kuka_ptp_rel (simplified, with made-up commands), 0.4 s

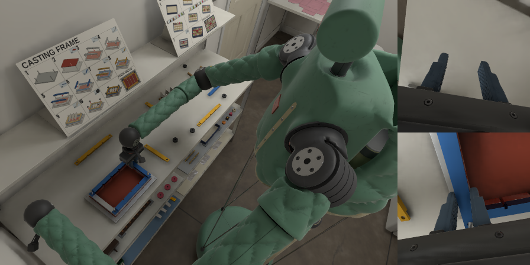R joints 42 28 -70 96 48 -89 -93, 682 -35 883, -1 0 -100, 43 90 0, 19. L joints 41 39 -47 80 53 -90 -79, 843 360 936, 0 0 -100, 96 -28 0, 46. Torso joints 942. Base. Camera 389 625 2027, 1 -63 -78, -98 -15 12

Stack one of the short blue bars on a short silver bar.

R: PTP_REL {A1 -0.05, A2 0.01, A3 -0.05, A4 -0.17, A5 -0.05, A6 0.19, A7 -0.10}
R: GRIP(0.0)
